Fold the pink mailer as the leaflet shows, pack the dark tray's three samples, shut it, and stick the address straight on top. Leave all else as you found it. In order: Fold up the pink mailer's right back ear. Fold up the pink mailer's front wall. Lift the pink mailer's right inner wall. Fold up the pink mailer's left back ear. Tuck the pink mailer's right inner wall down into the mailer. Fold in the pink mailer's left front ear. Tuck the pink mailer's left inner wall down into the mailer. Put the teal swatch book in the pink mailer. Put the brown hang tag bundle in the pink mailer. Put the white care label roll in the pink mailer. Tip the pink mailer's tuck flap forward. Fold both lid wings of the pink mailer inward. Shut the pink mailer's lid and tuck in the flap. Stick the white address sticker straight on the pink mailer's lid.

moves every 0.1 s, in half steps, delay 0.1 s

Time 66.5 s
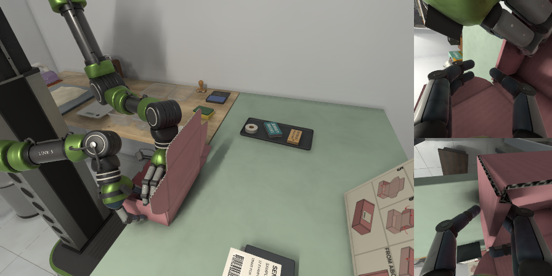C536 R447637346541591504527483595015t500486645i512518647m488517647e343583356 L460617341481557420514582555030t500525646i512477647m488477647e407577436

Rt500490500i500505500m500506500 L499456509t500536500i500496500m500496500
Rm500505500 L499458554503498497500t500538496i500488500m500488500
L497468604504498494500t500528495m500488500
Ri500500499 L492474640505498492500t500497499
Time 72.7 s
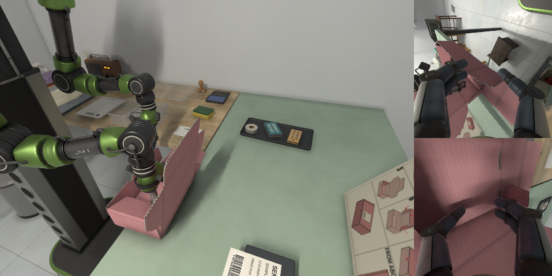C536 R463629369525586545529449581068t500449646i512535647m488534647e368580356 L438627412496567426520573565054t500536646i512466647m488465647e354577469

R476414494476506492500t500507500 L525408475511504500500t500498500i500502500m500501500
R468430478476506492500t500512501 L539406446515506501500t500490498i500508498m500508499
R457454461476506492500t500509501 L557430420516506502500t500496500i500503500m500504500
R449472445476506492500 L571458402516504502500t500490497i500508498m500508498
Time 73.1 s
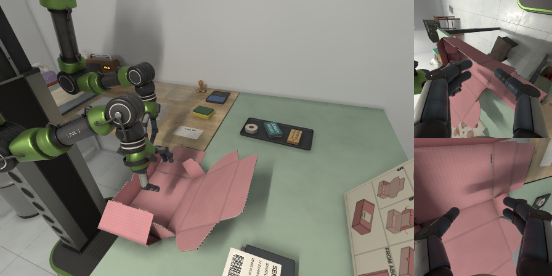C536 R459615367531590532529459586075t500452645i512544646m488544647e363581357 L443614408495572431522569569033t500525645i512476646m488474646e367581467

R441484437476504492500 L578486390516504502500t500482494i500516496m500515496
R439488431474506493500 L577504384515504501500t500502501i500499501m500500501
R436494430474506493500 L567524380515506501500i500495502m500496502
R437502432474506493500 L554542378515506501500i500492502
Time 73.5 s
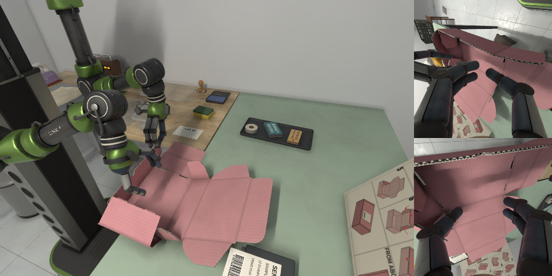C536 R451613356535592518530470590073t500454645i512544646m488544647e353582356 L455612390492578437523562575018t500517643i512483646m488482645e389582456

R439512431474506493500 L538568389515504501500t500504501
R440522433474506493500 L527592408517504500500
R453520445480504493500 L515602434514504499500
R471514469488502496500 L508600460
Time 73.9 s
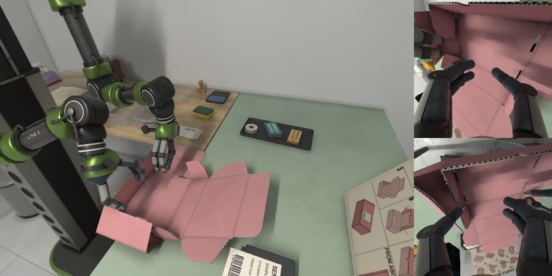C536 R441615344539592504532482593072t500455645i512544646m488544647e340583356 L462623373490583445524555580029t500524645i512477647m488477647e400580445

L504584481
L500564494502500499500
L498540501
L498522501
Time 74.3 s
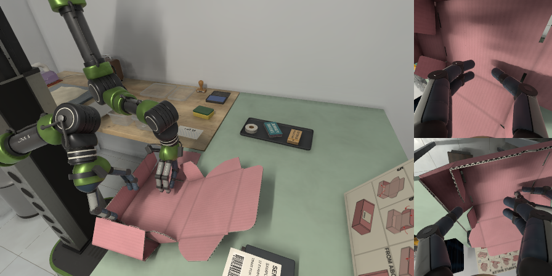C536 R439616342540592501533485593072t500455645i512544646m488544647e338582356 L463636369489585448525553581029t500524645i512477647m488477647e401580443

hold
hold
Lt500505502
Lt500506502
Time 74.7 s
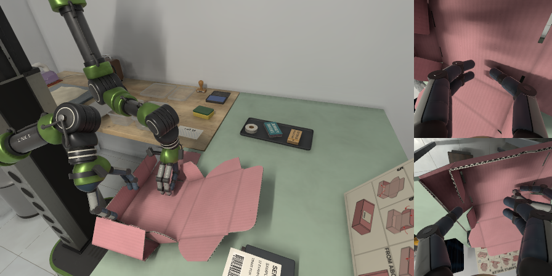C536 R439616342540592500533485593072t500455645i512544646m488544647e338582356 L463638369490585448525552581025t500520644i512477647m488477647e402579442

Lt500507503
Lt500508503
R498498501 Lt500509503
R496498501 Lt500510503
Lt500511503
hold
Lt500512503
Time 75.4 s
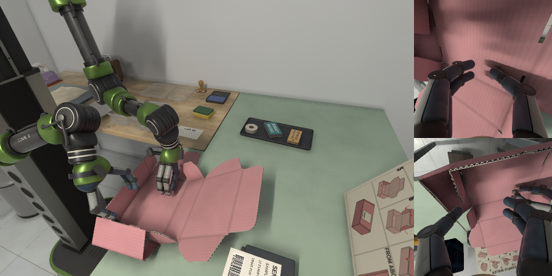C536 R439616342540592500533485593072t500455645i512544646m488544647e338582356 L463637369490585449525552581026t500521645i512477647m488477647e402579442

L496508501t500513503
hold
L495504498t500514503
L492484484
L488456475496500501500t500519503i500495500m500495500
L491416482488504502500t500524501i500490500m500490500
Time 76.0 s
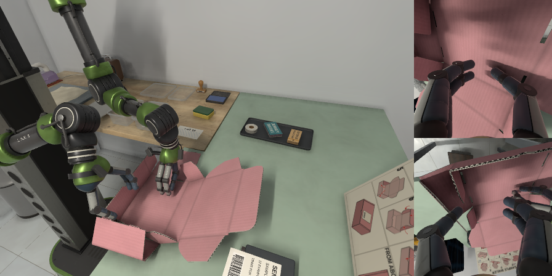C536 R439616342540592500533485593072t500455645i512544646m488544647e338582356 L463636368490585448525552581033t500527646i512477647m488477647e402579442

R500496504t500505500i500495500m500495500 L498384501479506502500t500513499
R507490519507498502500t500512500i500488500m500488500 L514380535475510501500t500498498i500494500m500494500
R515484533512496504500t500512500i500488500m500488500 L531396563471510503500t500491499
R523482543517494506500t500512500i500488500m500488500 L550428590472510505500t500491499
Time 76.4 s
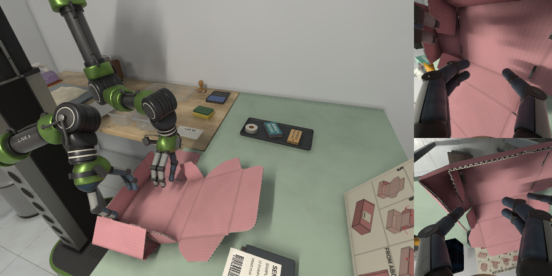C536 R439615343540592502532483593058t500462646i512537647m488537647e340583356 L463619368487579440527561575056t500541646i512468647m488468647e401580445

R528486545520494507500t500512500i500488500m500488500 L565460601472510505500
R533496541520494507500t500508498i500494499m500493498 L571494599474510504500
R535508536520494507500t500503500i500497500m500497500 L569522583477508502500
R536518533520494507500t500506499i500496499m500495499 L560550545485506499500
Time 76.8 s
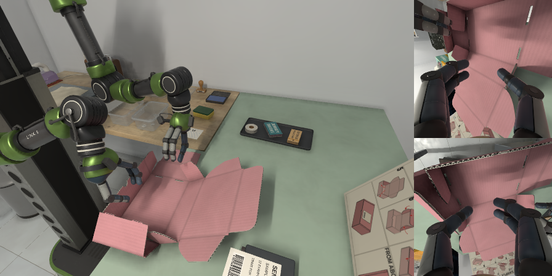C536 R444614350536592513530475592033t500475645i512525646m488525646e347583356 L474613383481568430530572562050t500534645i512467647m488467647e404580450

R538524530520494507500t500515495i500488497m500488497 L547564512
R534530527520492507500t500503500i500497500m500497500 L530550495
R533536524522492507500t500495502i500502501m500502501
R530542521522494507500m500505502 L503510497
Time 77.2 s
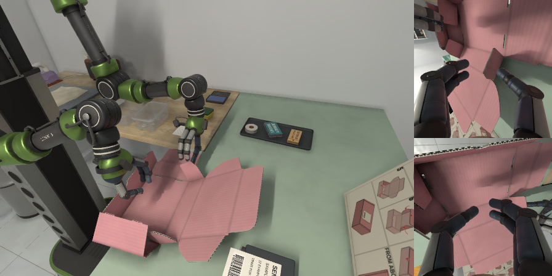C536 R450618356531592525528466590020t500482643i512519645m488519645e355582356 L481621386480565426531575558050t500534645i512467647m488467647e407579450

R524548518520494507500
R524552517520494507500
R520558514520494507500
R517562511515496505500
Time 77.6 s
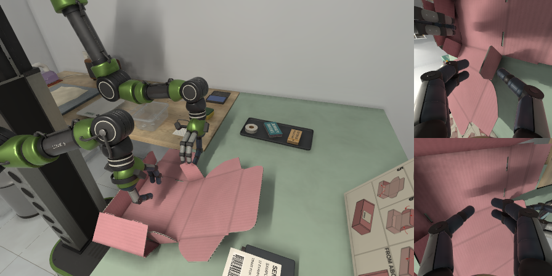C536 R455626359526589537527457586030t500476645i512523646m488522647e360581355 L482622386480565427531575558050t500534645i512467647m488467647e407579449

R509564507510498503500
R504556505505498502500 L498498501
R501544502
R500528500
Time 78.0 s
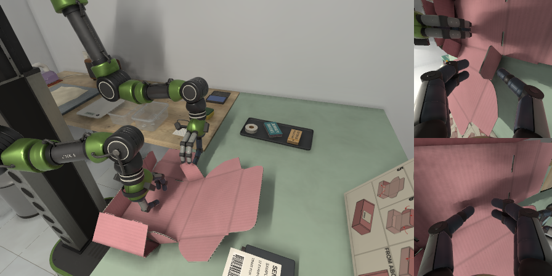C536 R457636360523588542526453584030t500476646i512523646m488522647e362581355 L482622386480565427531575558050t500534645i512467647m488467647e407579449

hold
hold
Rt500496502
Rt500494502
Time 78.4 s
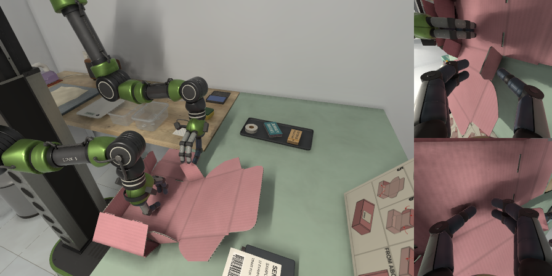C536 R457638360523588542526453584025t500480644i512523646m488522647e362581355 L481622386480565427531575558050t500534645i512467647m488467647e407579449

Lt500499500i500501500m500501500
R498506505t500492503 L501500497508498499500t500491500i500509500m500509500
Rt500491503 L504504494523496498500i500508500m500508500
Rt500491503 L506506489536494494500t500491498i500507498m500507498
Rt500490503 L508508486545492493500t500497500i500503500m500503500
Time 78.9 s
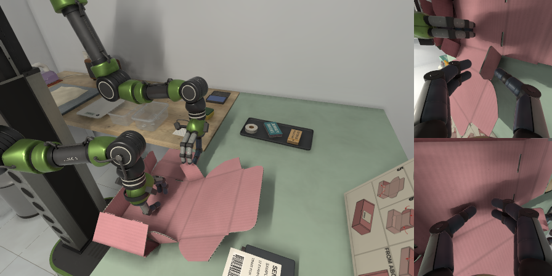C536 R457637360523588542526453584026t500479644i512523646m488522647e362581355 L482623386482570431531571564035t500527645i512474647m488474647e409579448

L508508486548492492500t500495499i500504499m500504499
Rt500489503 L508506486548492492500t500485495i500512497m500512497
L508508486548492492500t500498500i500502500m500502500
Rt500488503 L509508484548492492500t500490497i500508498m500508498
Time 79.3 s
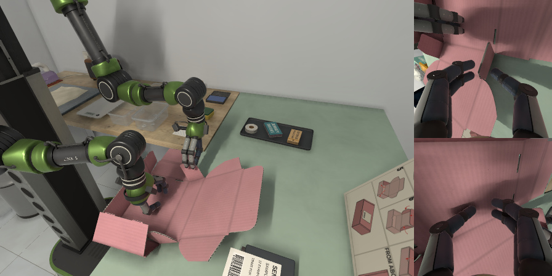C536 R457637360523588542526453584027t500479645i512523646m488522647e362581355 L483625384487586451530550581017t500516642i512482645m488482645e412576441

L507514484540492493500t500506503i500496502m500496502
Rt500487503 L503522486530494495500i500497502m500497502
L500522489518496497500t500501503i500501502m500501502
Rt500486503 L500516494
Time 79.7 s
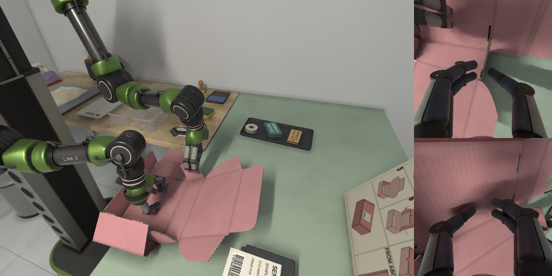C536 R457637360523588542526453584027t500479645i512523646m488522647e362581355 L485628382492595470528531591022t500520645i512480646m488480646e416574434

Lt500496500i500505500m500505500
Rt500485503 Lt500495500i500505500m500505500
Lt500495500i500505500m500505500
Rt500485503 Lt500495500i500505500m500505500
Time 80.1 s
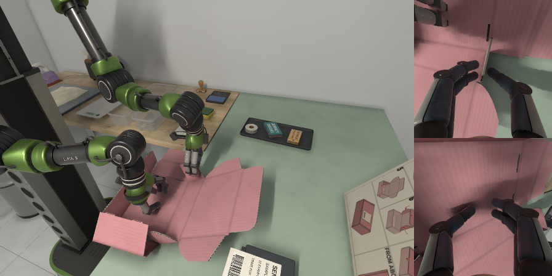C536 R457637360523588542526453584028t500478645i512523646m488522647e362581355 L485629381493596473528528592011t500514646i512486647m488486647e416573434

Rt500485503 Lt500495500i500505500m500506500
Rt500484503 Lt500495500i500505500m500506500
Lt500495500i500506500m500506500
Lt500494497i500505498m500506497
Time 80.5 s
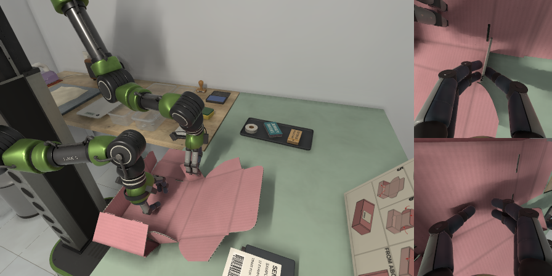C536 R457637360523588542526453584028t500477645i512523646m488522647e362581355 L485629381493596473528528592001t500509646i512492647m488491648e416573434

Rt500484503 Lt500484491i500512494m500514493
Rt500483503 L498500501t500474483i500519489m500522487
L488498502498500490500t500473482i500520488m500524486
L473494508493500477500i500521489m500524487
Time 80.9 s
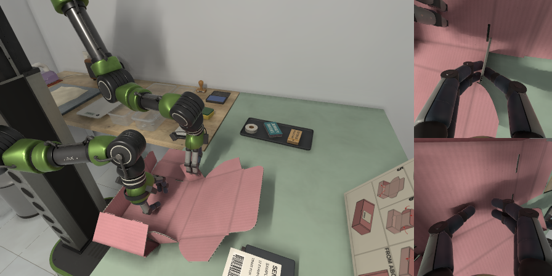C536 R457637360523588542526453584028t500477645i512523646m488522647e362581355 L485629381493596473528528592000t500507644i512494646m488492647e415574434

Rt500482504 L458492514491500467500t500474484
L447496518489500461500
L444506517489500459500i500521488
Rt500482503 L445516519487500462500
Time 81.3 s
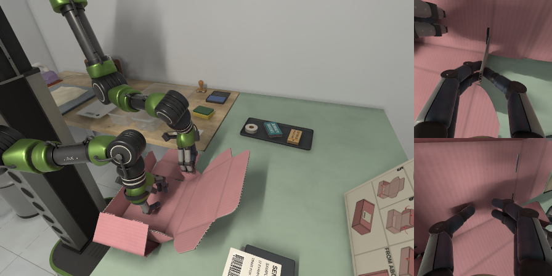C536 R457637360523588542526453584029t500477646i512523646m488522647e362581355 L479628383511594468533527590000t500506644i512494647m488492646e401580443

R502500510 L448528516488500464500
R508478525t500482503m500501500 L453540516490500468500
R502444516501500497500t500473501i500509501m500509500 L462540513493500477500t500476485i500523487m500525487
R489408489504498494500t500473498i500512500m500513500 L476534509t500476485i500523487m500524487
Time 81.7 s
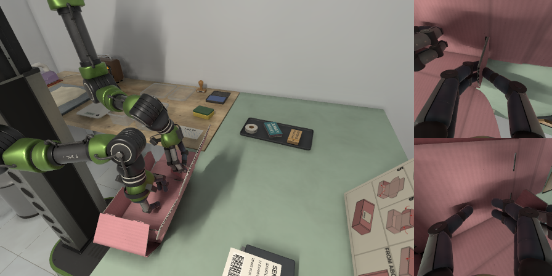C536 R457635362523588542526453584040t500466648i512523646m488523647e363581356 L472630385531587461539526589000t500504642i512492647m488491646e389582454

R474386454506496493500t500492497
R462384429509494495500t500509498i500506500
R455394412509494495500t500514499
R448404400507496495500t500511500
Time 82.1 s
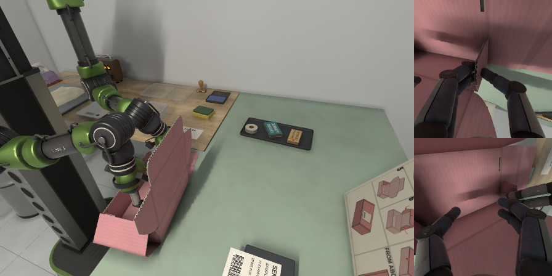C536 R453618355525586545523449583062t500456646i512534647m488535647e360581354 L471632385534585460540525588000t500503641i512491647m488490646e387583456

R446426390506496493500
R445452382506496493500
R446478373506494493500
R449498368507494495500
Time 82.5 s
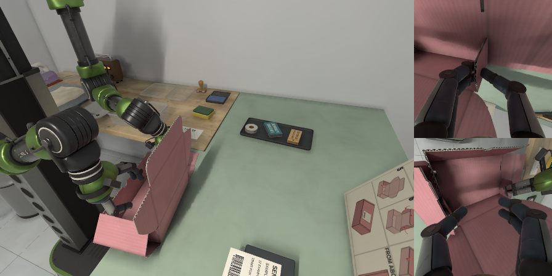C536 R445606337527583549519445581055t500463646i512535647m488535647e357582351 L471632385534585460540526588000t500503641i512491647m488490646e387583456

R451516375519498493500
R457534388536504488500
R463548409556512485500
R467560427570516481500
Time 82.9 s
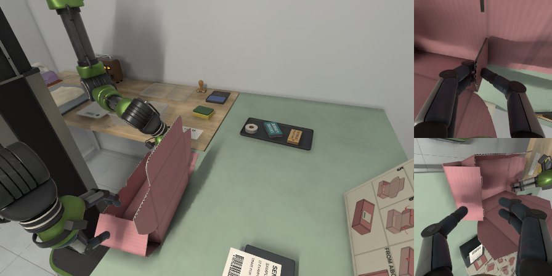C536 R437609317530574560515434573055t500464646i512535647m488535647e357581345 L471632385534585460540526588000t500503641i512491647m488490646e387583456

R482568460562516482500
R500576500
R511564522518506495500
R511540524
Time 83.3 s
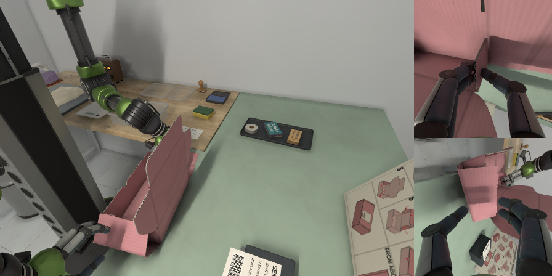C536 R435620312541549577513413548055t500464646i512535647m488535647e357581342 L470632385534585460540525588000t500503641i512490647m488490646e387583456

hold
hold
hold
hold
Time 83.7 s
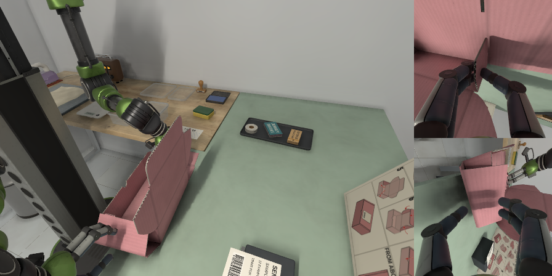C536 R436623314541548578514412546055t500464646i512535647m488535647e357581342 L470632385534585460540526588000t500502641i512490647m488490646e387583456

hold
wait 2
R501500504
hold
hold
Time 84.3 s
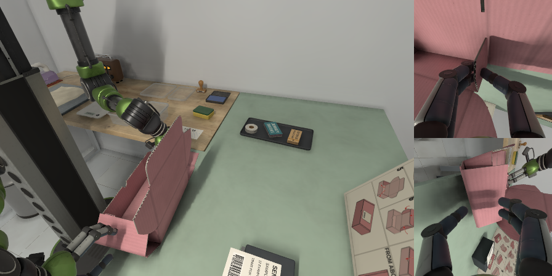C536 R436623314541548578514413547055t500464646i512535647m488535647e357581342 L470632385534585460540526588000t500502641i512490647m488490646e387583456

hold
R513508516496496501500t500501500i500499500m500499500
R524516534490494502500t500504499i500497499m500497499
R527512547481500501500t500501500i500499500m500499500
R520504552471512498500
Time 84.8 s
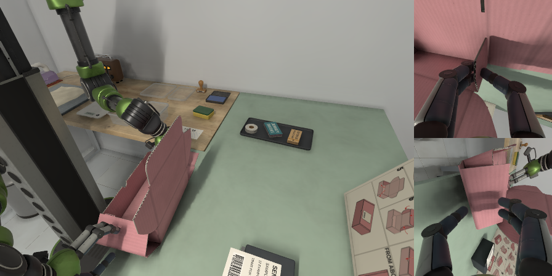C536 R439625317539550577513414549051t500466645i512533646m488534646e357581344 L470632385534585460540526588000t500502641i512490647m488490646e387583456

R514494553466518494500
R510492552463520493500
R509492550457518495500
R510494548454514497500
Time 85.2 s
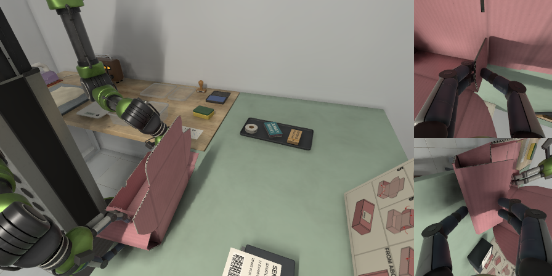C536 R441625325547563562517425564053t500465646i512534647m488534647e348583354 L470632385534585460540526588000t500502641i512490647m488490646e387583456

R511496545449510501500
R509500539446508504500
R508506531446506506500t500506499i500496499m500496499
R508510525447502508500t500509498i500493499m500493499
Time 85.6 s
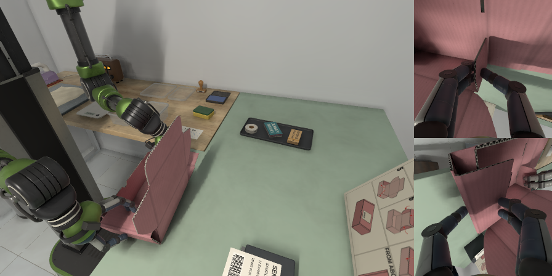C536 R443625331549578538522446581053t500465646i512534647m488534647e340583358 L470632385534585460540526588000t500502641i512490647m488490646e387583456

R505516519449500511500t500506499i500495499m500496499
R506520515450500515500m500499500
R505526513458500514500t500501500
R505530513468500510500t500503500i500493500m500498500
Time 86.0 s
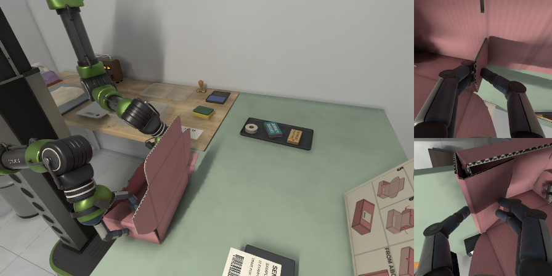C536 R443627334544589514525473593044t500470645i512532646m488530646e339582357 L470632385534585460540526588000t500502641i512490647m488490646e387583456

R504532511479500506500t500504500m500497500
R504534509485498506500t500506499i500495500m500496500
R502536506485496506500t500507499i500495500m500495500
R501536502482496505500t500508498i500495499m500495499
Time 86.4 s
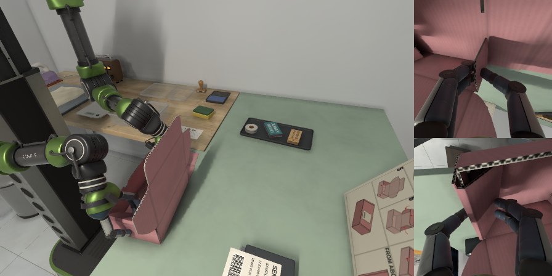C536 R444633335540592502525486596037t500473644i512526646m488527646e340583356 L470632385534585460540526588000t500502641i512490647m488490646e387583456

R500532500486496503500t500509498i500495499m500494499
R499522498t500509498i500495499m500495499
R500514496t500509498i500495499m500495499
R500508494504498500500t500510498i500494499m500495499
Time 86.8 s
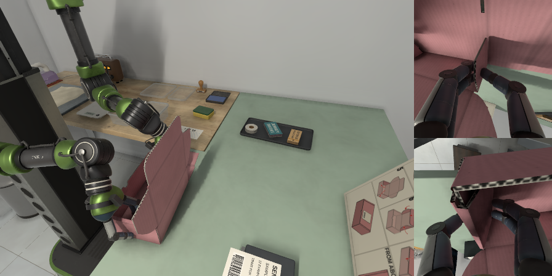C536 R443637334539592496524494597027t500477644i512522645m488520645e340583356 L470632385534585460540525588000t500502641i512490647m488490646e387583456

R500506494508498499500t500510498i500494499m500495499
R499504492510496498500t500510498i500494499m500495499
R498502494512496498500t500510498i500493499m500495499
R497500493512494498500t500510498i500492499m500494499
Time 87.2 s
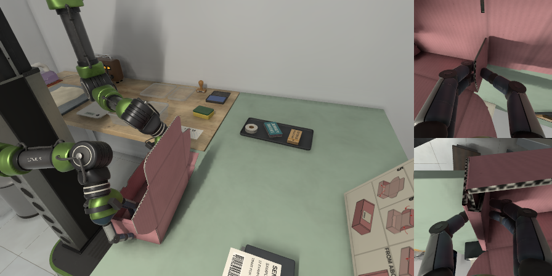C536 R443637333539592500522490597018t500483643i512518645m488516644e339583356 L470632385534585460540526588000t500502641i512490647m488490646e387583456

R498498494512494498500t500510497i500491498m500493498
R500498494511496496500t500510497i500491497m500491498
Rt500510497i500490497m500491498
Rt500511496i500489496m500489496
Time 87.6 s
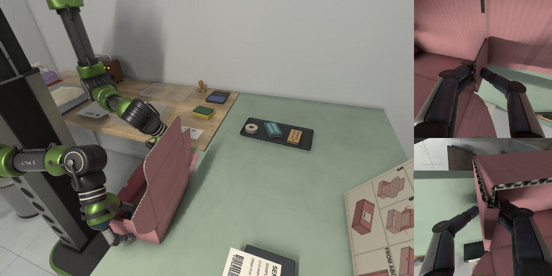C536 R443637332541591507520484597011t500486642i512515645m488514645e338582357 L470632385534585460540526588000t500502641i512490647m488490646e387583456

R500498500502498499500t500512496i500488496m500488496
R500498500t500513495i500487495m500487495
Ri500486495m500486495
Rt500514494i500485494m500485494
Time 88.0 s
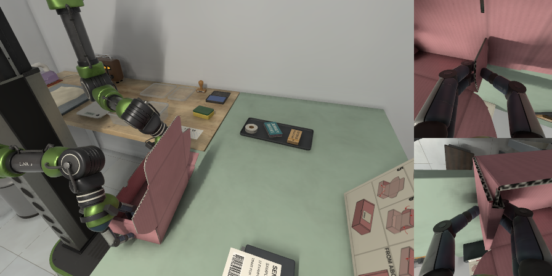C536 R443637332541591508519483597010t500487643i512515646m488514645e338582357 L470632385534585460540526588000t500502641i512490647m488490646e387583456

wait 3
R500500500
hold
R499500498
hold
hold
Rt500517492i500482492m500481491 Lt500484491i500519490m500520491
Rt500520491i500480491m500479490 Lt500494498i500507498m500507498
Rt500521490i500479490m500478489 Lt500501500i500499500m500499500
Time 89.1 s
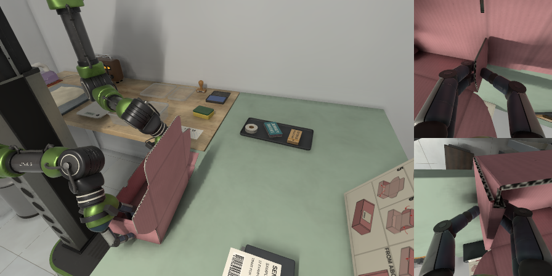C536 R443637331541591508519483597009t500488643i512514646m488513645e338582357 L470632385534585460540526588000t500502641i512490647m488489647e387583456

Ri500479490 Lt500502500i500499500m500499500
Rt500515493i500483492m500482491 Lt500504500i500498499m500498499
Rt500512495i500487494m500485493 Lt500504500i500497499m500497499
Lt500515503i500490499m500491499
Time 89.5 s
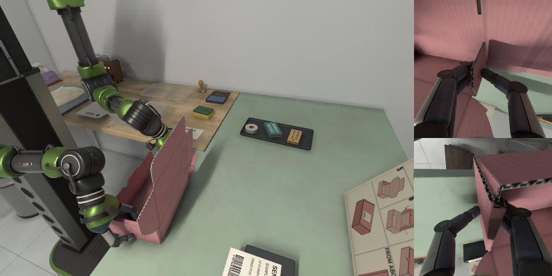C536 R443637331541591508519483597007t500488643i512512645m488512645e338582357 L471634385533586461539525588001t500505641i512487647m488486647e387583456

Rt500514494i500486494m500484492 Lt500515504i500492500m500493500
Rt500512495i500488495m500485493
hold
L498494501t500504501i500498500m500497500
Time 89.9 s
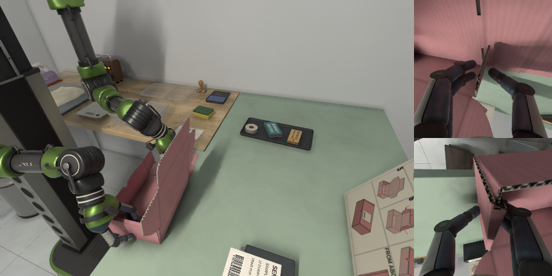C536 R443637331541591508519483597007t500488643i512512645m488512645e338582357 L470634386533586461539525588023t500520645i512479647m488480646e387583456

L491466499
L481432495t500503500
L475412480493498505500
L476410460487498511500t500501500
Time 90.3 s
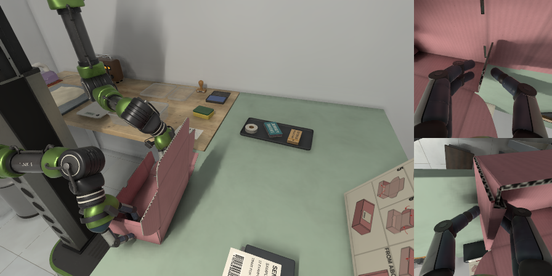C536 R443637331541591508519483597007t500488643i512512645m488512645e338582357 L469628385533586461539525588029t500523645i512478647m488477646e387583456

L477424425475498523500
L478440395464496535500
L475460375456496543500
L471474365452496547500
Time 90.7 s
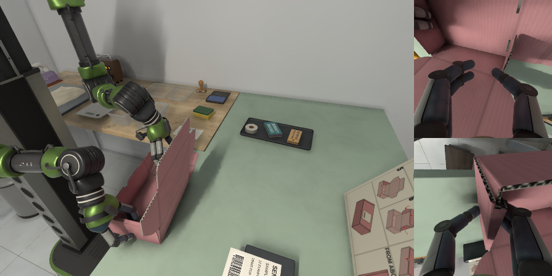C536 R443637331541591508519483597007t500488643i512512645m488512645e338582357 L465616372523583449533543584030t500524645i512477647m488477646e393582448

L469484364450496547500
L468490367450496549500
L469494370453496546500
L469498375458496542500
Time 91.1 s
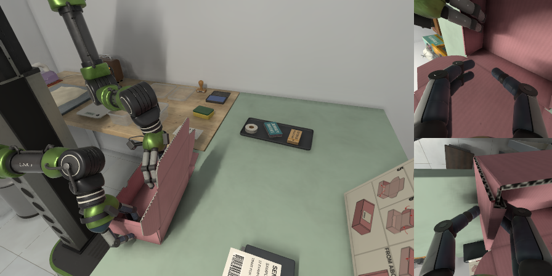C536 R443637331541591508519483597007t500488643i512512645m488512645e338582357 L460613349504570429516570570030t500524645i512477647m488477646e400579440

L469504381470496529500
Rt500512496i500487494m500484492 L471508393483498517500
L478508427492498507500
L487504460
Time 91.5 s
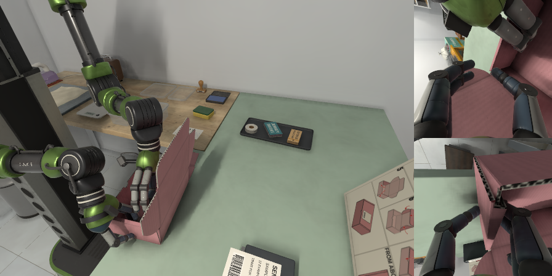C536 R443637331541591508519483597007t500488643i512512645m488512645e338582357 L455613330495558419503581558030t500524645i512477647m488477646e405576432

hold
Rt500513495i500486494m500483491
R499500503t500512495i500487494
Rm500484492
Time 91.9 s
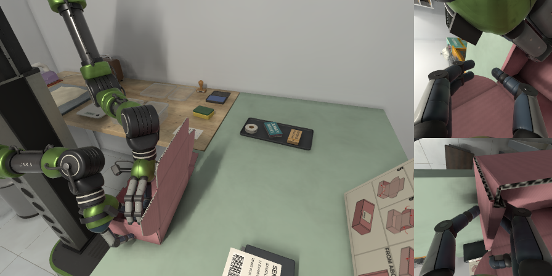C536 R443637331541591508519483597007t500488643i512512645m488511644e338582357 L454614327496557418502582557030t500524645i512477647m488477646e405576431

hold
hold
L499500503
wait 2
R500500504489506504500t500506498i500494497m500492496
R500502506482508505500t500501500i500499500m500499500
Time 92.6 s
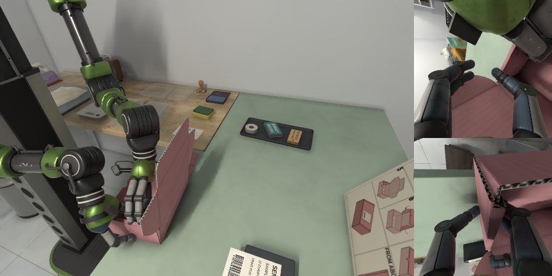C536 R443637331541591507520484597007t500488643i512512645m488512644e338582357 L454614327496557418502582557030t500524645i512477647m488477646e405576431

R500502506482506505500t500498500i500501500m500501500
Rt500499501m500502502
R501500502498500501500t500509497i500493498m500494499
R500498500506498498500t500519492i500486495m500486495
